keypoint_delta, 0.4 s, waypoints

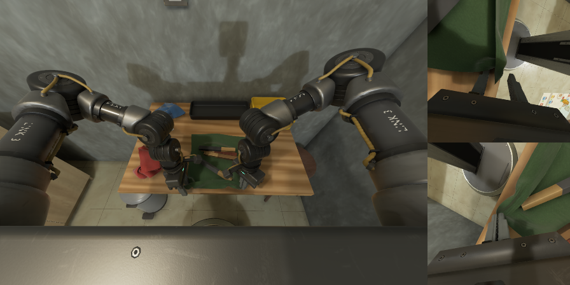R 118 569 191, 0 98 -21, -63 16 76, 2. L -114 579 185, 17 95 -26, -2 -26 -97, 40. Base. Head 0 55. Camera 601, 0 82 57, 100 0 0

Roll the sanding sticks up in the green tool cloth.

R500500500497500503503499496 L499496500500500500500500500 B500500500
